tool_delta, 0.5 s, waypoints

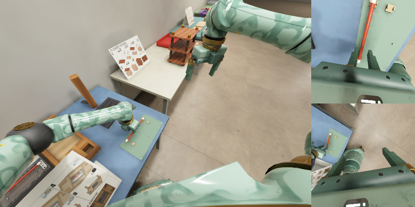R 199 274 398, 0 100 0, 97 0 26, 110. L -149 606 291, 1 100 1, 88 0 -48, 27. Base. Head -15 50. Camera 665, 0 77 64, 100 0 0

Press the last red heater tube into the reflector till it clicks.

L522498515501500501500 B500500500
